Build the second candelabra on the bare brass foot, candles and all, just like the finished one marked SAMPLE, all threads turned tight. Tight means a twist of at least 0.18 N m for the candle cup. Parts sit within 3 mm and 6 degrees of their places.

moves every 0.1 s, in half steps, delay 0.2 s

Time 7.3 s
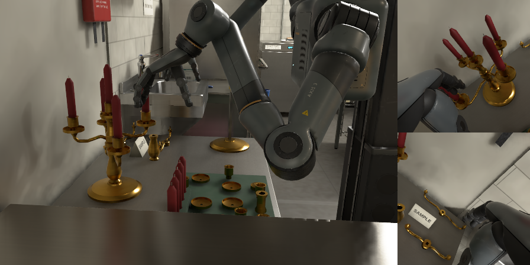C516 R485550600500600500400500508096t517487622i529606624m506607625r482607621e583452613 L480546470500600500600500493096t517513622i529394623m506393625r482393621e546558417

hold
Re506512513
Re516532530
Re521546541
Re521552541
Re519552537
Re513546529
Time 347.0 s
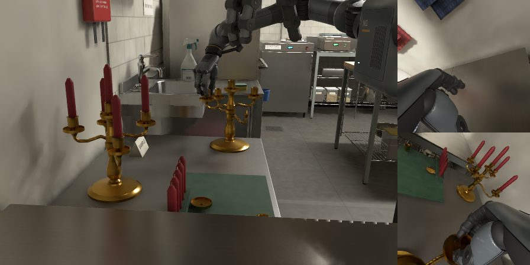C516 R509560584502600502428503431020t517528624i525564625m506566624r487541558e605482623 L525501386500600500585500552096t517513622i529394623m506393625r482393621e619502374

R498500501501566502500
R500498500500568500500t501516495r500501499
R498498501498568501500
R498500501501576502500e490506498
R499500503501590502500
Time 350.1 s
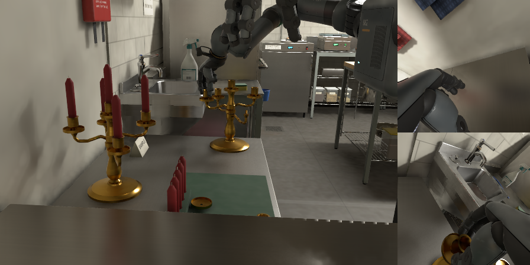C516 R508560585502600498445503583034t516521624i526572625m506572625r487540562e592483616 L525501386500600500585500552096t517513622i529394623m506393625r482393621e619502374

R504498498498394501500r500500503
R502498499499394503500e561486523
R502498499499398503500r500500501
R503498501498412501500e521478502
R501498502498428501500
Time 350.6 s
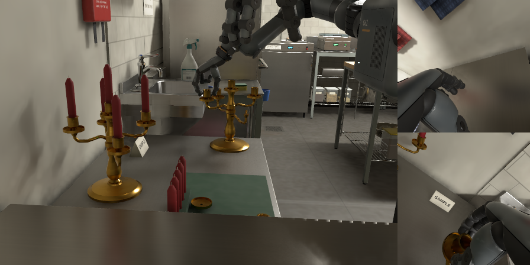C516 R508560584503600501400503501035t516521624i526572625m506572625r487540566e608480624 L525501386500600500585500552096t517513622i529394623m506393625r482393621e619502374

R498496501499434503500
R500498500501436502500
R500498500500438500500
R500500500499438498500e479526498
R500500500499430498500e473544499
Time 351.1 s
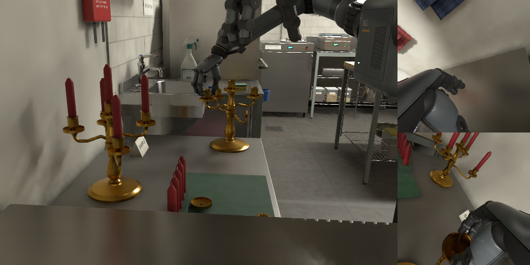C516 R508560585501600502415502447035t516521624i526572625m506572625r487540566e607477623 L525501386500600500585500552096t517513622i529394623m506393625r482393621e619502374

R503502501499412498500
R501500502500400500500
R500500500500396500500
R500500500499396498500
R500500500501402497500
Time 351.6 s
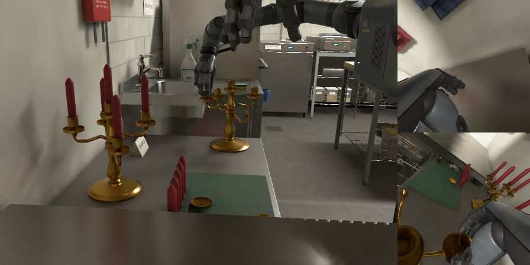C516 R508559585499600502487502401035t516521624i526572625m506572625r487540566e593489618 L525501386500600500585500552096t517513622i529394623m506393625r482393621e619502374

R501500502501414497500e433522445
R501500502502432499500
R502500504504454498500
R501500502504478498500
hold
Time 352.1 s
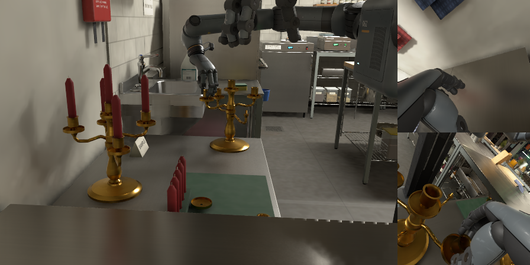C516 R508559585498600500555501417035t516521624i526572625m506572625r487540566e578495606 L525501386500600500585500552096t517513622i529394623m506393625r482393621e619502374

hold
R501500502500500500500
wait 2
R502500499t501506500i499494500m500495500
R504502500t501512500i499488500m500490500
Rt501505499i500497499m500499499
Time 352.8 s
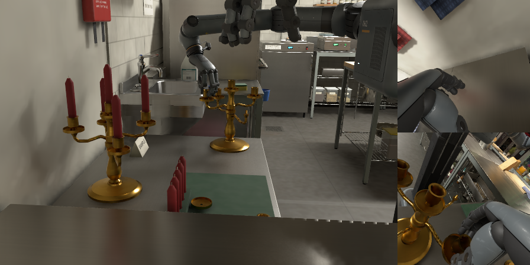C516 R508560585498600501557502418035t516521624i526572625m506572625r487540566e577495606 L525501386500600500585500552096t517513622i529394623m506393625r482393621e619502374

Rt501510497i500496498m500497498r500500498
Rt502518494i500494497m500493497r500500497
R501498497500504500500t502519494i499492498r500500497
R501498497500524500500t502520494i499492498m500491497r500500497
R501498497500550500500m500491497r500500497e531484530
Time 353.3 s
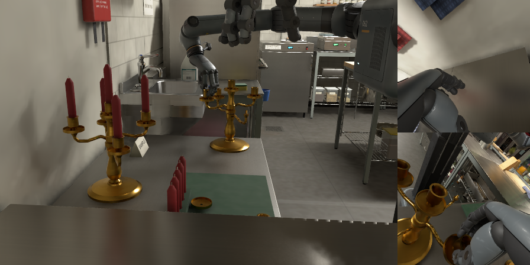C516 R509560585498600501557502418020t517529623i525564624m506567624r487540565e578495606 L525501386500600500585500552096t517513622i529394623m506393625r482393621e619502374

R500498496500574500500t501518494r500500497
R500498496501590502500t501514496i500495499m500493498r500500497
R500498496501596502500t501516496i500494499m500492498
R500498496498598501500t501518495i499493498m500491497r500501498e577462542
R498498496498596501500t502520493i499491497m500490496r500501498
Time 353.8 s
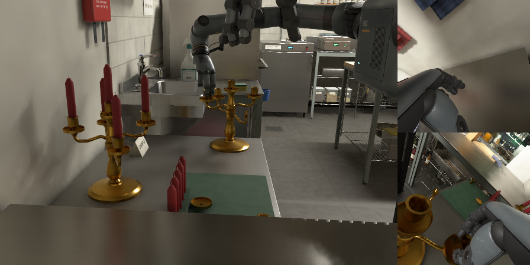C516 R509560585500600503499503400019t517529623i525564624m506567624r487540559e592490618 L525501386500600500585500552096t517513622i529394623m506393625r482393621e619502374

R497498499500594500500t502522493m500489496e558460522
R497498499501584502500r500501499
R498498501499574503500
R498498501498566501500
R498498501500566500500
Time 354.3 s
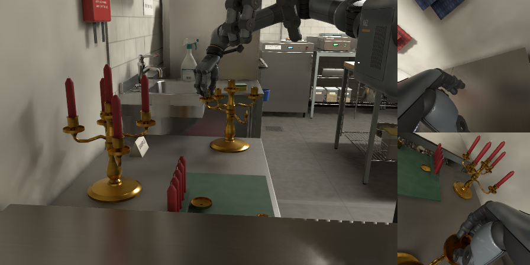C516 R509560584502600502424503435019t517529623i525563624m506567624r487542557e606481623 L525501386500600500585500552096t517513622i529394623m506393625r482393621e619502374

R498498501501568502500e509490500 L499500503
R498498501499568503500
R499498503500576500500
R499500503500590500500
R499500503501600502500
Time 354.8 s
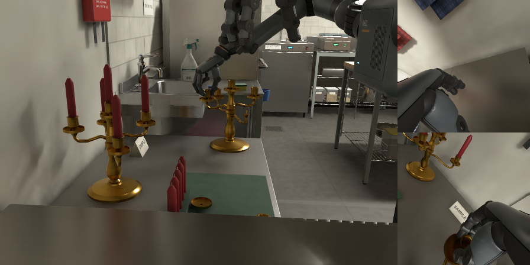C516 R508560584502600500400502491019t516530623i525563624m506567624r487542557e608481624 L525502386500600500585500552096t517513622i529394623m506393625r482393621e619502374

R499498503500604500500e441510477
R499498503500604500500
R502500504502602499500
R501498502502600499500e426510455 L504498498
R503498503501596497500t503518494i499492497r500501499
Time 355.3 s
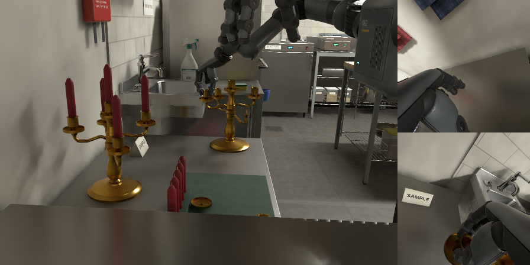C516 R507560584501600498434502575019t516530623i525564624m506567624r487542557e593484617 L525502386500600500585500552096t517513622i529394623m506393625r482393621e619502374

R505498502501586497500t503516495i499493498m500489496
R505498502500572500500t504518494i499492498
R507498501500564500500t505520493i499491498m500487495
R509498500499562498500e468508469
R511500499499558498500t506521493i499493497e474504472
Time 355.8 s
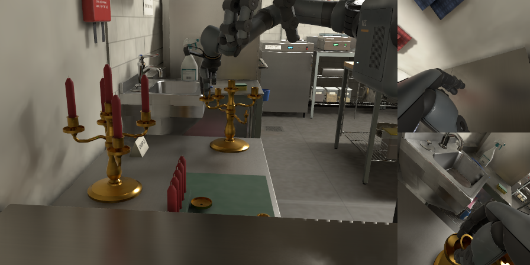C516 R507560584499600497507503600019t515530623i525562624m506568625r486543556e579488607 L524502386500600500585500552096t517513622i529394623m506393625r482393621e619502374

R510500498499552498500e478506475
R508498498499538498500e485498481
R506498499499518498500
hold
Rt508522493i499490497m500489495
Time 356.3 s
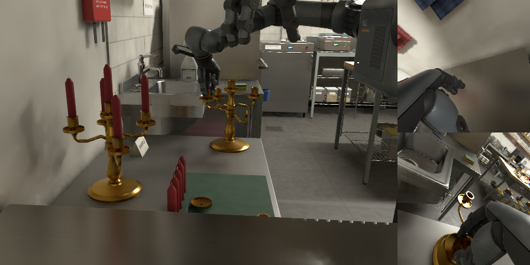C516 R507560585499600498548502588020t514529623i525564624m506566624r486543556e574488601 L524502386500600500585500552096t517513622i529394623m506393625r482393621e619502374

hold
Rt505511497i500495499m500494498
Rt499500500i500500499m500500501
Rt498499500i500501500m500501500
Rt498499500i500502500m500502500
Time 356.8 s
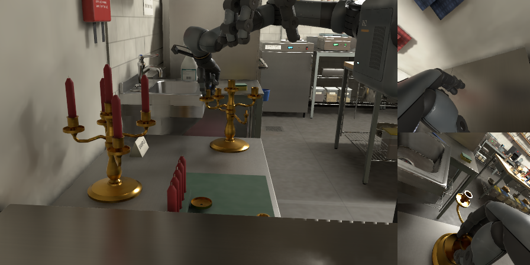C516 R507560585499600498549502587020t516528623i525564624m506567624r486543556e574488601 L524501386500600500585500552096t517513622i529394623m506393625r482393621e619502374

Rt499499499i500502500m500502499
Rt499498499i500502500m500503500
Rt501493500i501507500m500506500r500499504
Rt502494500m500504500r500499505
Rm500503500r500500506
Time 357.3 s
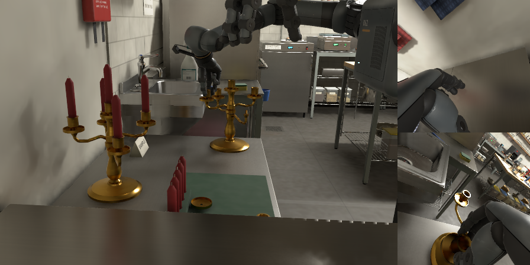C516 R508560584499600498549502587028t514524623i525568624m506570624r486543556e574488602 L525501386500600500585500552096t517513622i529394623m506393625r482393621e619502374

R500500500t502499500r500499505
Rr500499505
Ri500500501r500499504
Rr500499502
hold
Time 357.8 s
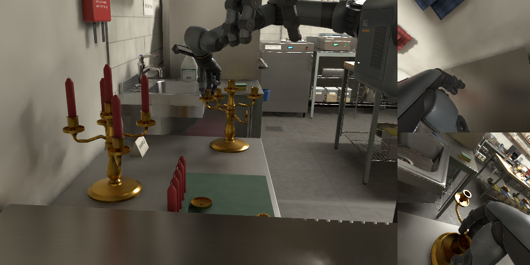C516 R508560584499600497549503587038t516519623i526574624m506574624r487541564e574488601 L525501386500600500585500552096t517513622i529394623m506393625r482393621e619502374

hold
Le492510502
Le474532505
Le465552510
Le458558515
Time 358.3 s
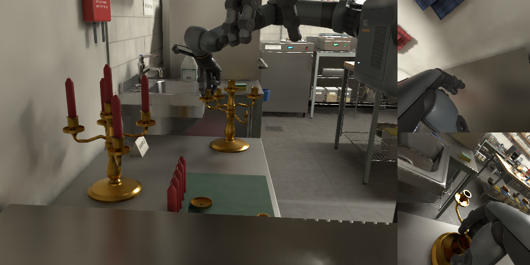C516 R508560584499600497549503587038t516519623i526574625m506574624r487540566e574488601 L525501386500600500585500552096t517513622i529394623m506393625r482393621e617505374

Le454552519
Le449550523
L501498502e451550527
Le465530520
hold
